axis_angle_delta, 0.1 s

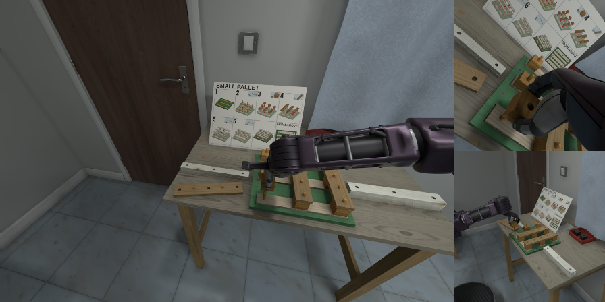R 491 -126 98, 0 0 -100, 98 -20 0, 35, tips 13 15 104, 20 62 105, 6 62 105, -9 36 47, -18 35 43. Base. Camera 137 -2 488, 79 0 -62, 0 -100 0

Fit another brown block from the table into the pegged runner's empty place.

position: 0.1 0.0 -0.2; rotation: 0.04 -0.65 0.76 0.3; gripper: 2.0; thumb: 0.2 2.2 -0.5; index: -0.1 -1.0 -0.2; middle: 0.0 -1.0 -0.3; ring: 0.0 0.0 0.0; little: 0.0 0.0 0.0
base: 0.0 0.0 0.0
